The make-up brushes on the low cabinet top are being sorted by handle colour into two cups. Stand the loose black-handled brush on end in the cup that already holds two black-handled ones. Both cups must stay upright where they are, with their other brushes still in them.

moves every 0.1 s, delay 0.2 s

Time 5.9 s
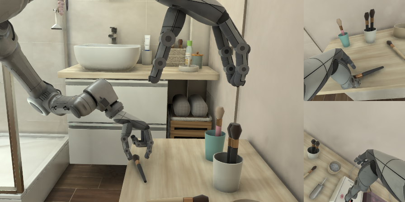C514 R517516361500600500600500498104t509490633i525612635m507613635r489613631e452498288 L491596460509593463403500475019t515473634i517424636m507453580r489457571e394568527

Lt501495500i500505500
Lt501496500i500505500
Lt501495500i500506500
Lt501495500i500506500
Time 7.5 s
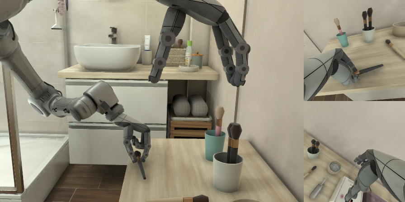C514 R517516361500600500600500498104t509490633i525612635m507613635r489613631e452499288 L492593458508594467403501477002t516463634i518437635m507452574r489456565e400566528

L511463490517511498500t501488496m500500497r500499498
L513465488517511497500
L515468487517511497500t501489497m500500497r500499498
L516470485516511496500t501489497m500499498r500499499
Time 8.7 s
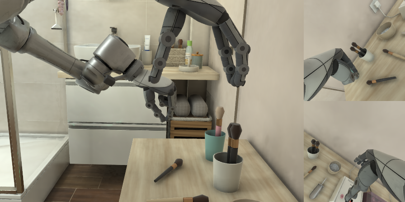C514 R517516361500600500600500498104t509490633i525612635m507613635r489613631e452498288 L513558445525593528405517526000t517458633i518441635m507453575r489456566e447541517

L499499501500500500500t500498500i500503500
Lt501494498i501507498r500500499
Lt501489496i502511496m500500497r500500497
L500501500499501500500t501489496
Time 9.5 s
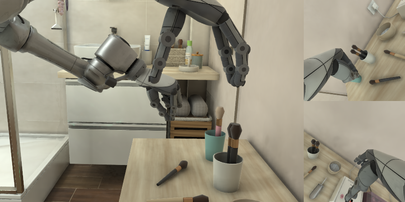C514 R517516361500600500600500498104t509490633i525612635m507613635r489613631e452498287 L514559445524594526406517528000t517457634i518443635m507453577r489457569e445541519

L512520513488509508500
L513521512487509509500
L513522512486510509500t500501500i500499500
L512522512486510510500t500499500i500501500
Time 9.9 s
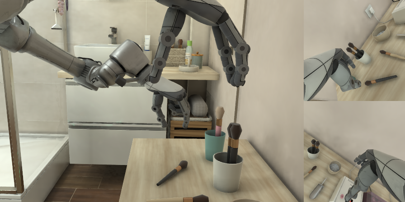C514 R517516361500600500600500498104t509490633i525612635m507613635r489613631e452498287 L519568449514599506408511539031t513482634i516416635m507453580r489457571e439541527

L511522511487509510500t500499500
L511521509487509511500
L510521508487509511500
L508520507488508511500
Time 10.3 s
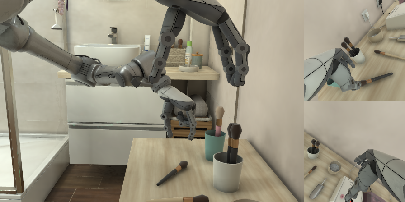C514 R517516361500600500600500498104t509490633i525612635m507613635r489613631e452498287 L523576452502599490412506548031t513482634i516417636m507453580r489457571e437538531

L505518504490507510500
L504514502491506509500
L501511500493505507500
L500506499495503505500
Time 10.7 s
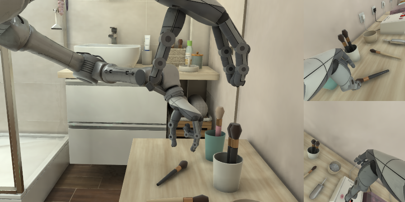C514 R517516361500600500600500498104t509490633i525612635m507613635r489613631e452498287 L526585454484596475418502557031t513482634i516417636m507453580r489457571e439536529

L499502499
hold
hold
hold
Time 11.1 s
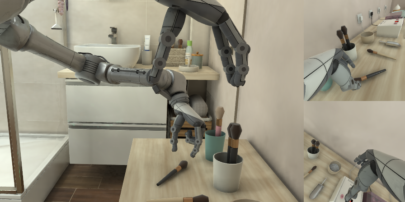C514 R517516361500600500600500498104t509490633i525612635m507613635r489613631e452498287 L526587454478593470420500560031t513482634i516417636m507453580r489457571e441537528

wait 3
L498505498t500498500i500503500
L496512496500501500500t501496500i501506500
L494517493i500506500e501507494
L494518493t501496500i500506500e500507494
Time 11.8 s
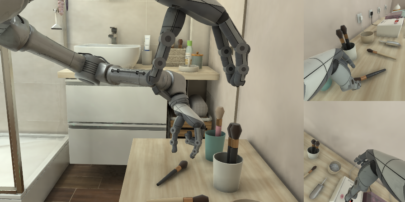C514 R517516361500600500600500498104t509490633i525612635m507613635r489613631e452498287 L525590453477593470420500560028t514480634i516420636m507453580r489457571e440538527

L494517494t501497500i500505500
L495516495t501497500i500506500
L496511496t501497500i500506500
L497507497t501496500i500506500
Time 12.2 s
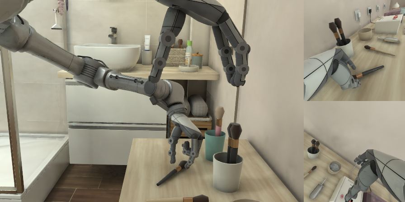C514 R517516361500600500600500498104t509490633i525612635m507613635r489613631e452498287 L523598450477593470421500561019t514475634i516428636m507453580r489457571e439541526

Li500506500
Lt501496500i501506500
Lt501496501i501506500
Li501506500
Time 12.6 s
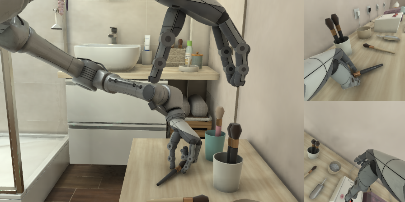C514 R517516361500600500600500498104t509490633i525612635m507613635r489613631e452498287 L523599450477593470420500561011t515471634i517435636m507453580r489457571e439542525

Lt501496500i501506500
Lt501494500i500506500
Lt501493500
Lt501495499i501506498
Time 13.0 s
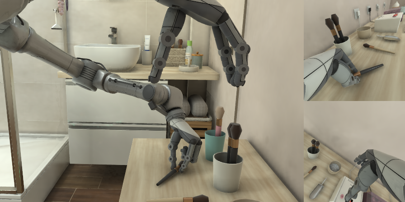C514 R517516361500600500600500498104t509490633i525612635m507613635r489613631e452498287 L523599450477593470420500561005t516468635i518440637m507453580r489457571e439542525

Lt501492497i502510496m500500497r500500497
Lt501488496i503514494
L499498499t501488496i502512495m500500496r500500497
L499488499502501499500t501488496m500500497r500500497
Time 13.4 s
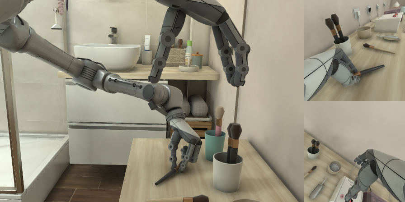C514 R517516361500600500600500498104t509490633i525612635m507613635r489613631e452498287 L523599450477593470420500561004t516467635i518441636m507453578r489456569e439542525

L500476498504503498500t501488497m500500497r500500497
L500466496507505495500t501488497m500500497r500500497
L499464493510508494500t501488497m500500497r500499497
L499464492513510492500t501488497m500500497r500499497
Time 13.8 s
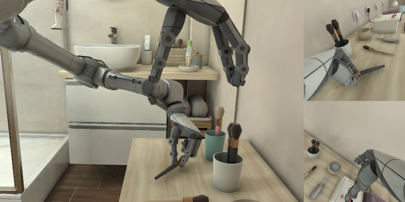C514 R517516361500600500600500498104t509490633i525612635m507613635r489613631e452498287 L523591449479595476423499563004t516467634i518441636m507453574r489456565e441538526

L500466491514511491500t501488497m500500497r500499497
L500468490513511490500t501488497m500500497r500499497
L500470489513511490500t501488497m500499497r500499498
L500473489512511489500t501488497r500498499
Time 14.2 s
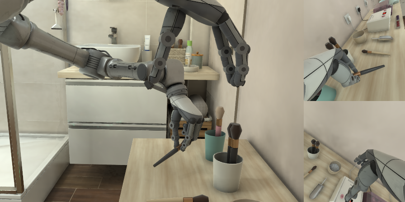C514 R517516361500600500600500498104t509490633i525612635m507613635r489613631e452498287 L524576446492600499434495575004t516467634i518441636m507453569r489455561e447530526

L501474488512512489500t501488497m500499499
L501476488511512489500t501488497
L500477487511512488500t501488497
L500480487510511488500t501488497
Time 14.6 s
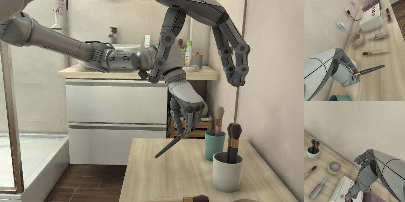C514 R517516361500600500600500498104t509490633i525612635m507613635r489613631e452498287 L525566442509598516446491584004t516467634i518441636m507452568r489453561e452523524

L501481488510512487500t501488497
L502482487509512487500t501488497
L501484488509512487500t501488497
L501485488508512487500t501488497
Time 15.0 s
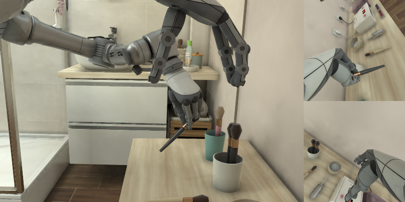C514 R517516361500600500600500498104t509490633i525612635m507613635r489613631e452498287 L526560438527593525457488590004t516467634i518441636m507452568r489453561e455519521

L502487488508512486500t501488497
L502488488507512486500t501488497
L502490489507512486500t501488497
L503491490506512486500t501488497
